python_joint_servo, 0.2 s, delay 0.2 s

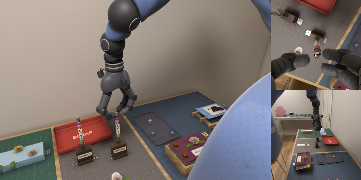R joints 138 7 -116 122 -49 31 -82, 526 109 205, 0 0 -100, 30 -95 0, 20, tips 0 -22 159, 15 21 160, -15 20 160. Torso joints 599. Camera -28 330 609, 78 -42 -46, -48 -88 -1
arm.servo_j([2.414, 0.130, -2.021, 2.137, -0.849, 0.545, -1.434])
arm.gripper.move(0.020)
arm.move_thumb(0.000, -0.022, 0.159)
arm.move_index(0.015, 0.021, 0.160)
arm.move_middle(-0.015, 0.020, 0.160)
torso.move(0.599)

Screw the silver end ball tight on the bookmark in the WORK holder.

arm.servo_j([2.448, 0.120, -2.064, 2.143, -0.796, 0.552, -1.934])
